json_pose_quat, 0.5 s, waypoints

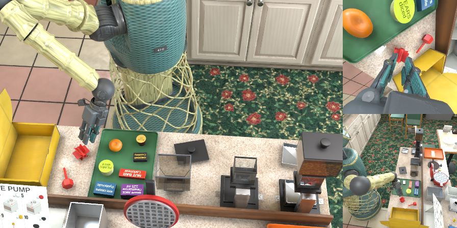R 514 -415 100, 19 -47 -86, 31 -81 51, 22. Camera 1559 -380 1555, -57 17 -80, 33 94 -3
{"arm": {"position": [0.514, -0.415, 0.100], "rotation": [0.257, 0.949, 0.175, 0.050], "gripper": 0.022}}

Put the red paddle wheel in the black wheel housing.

{"arm": {"position": [0.520, -0.439, 0.061], "rotation": [0.255, 0.950, 0.176, 0.046]}}
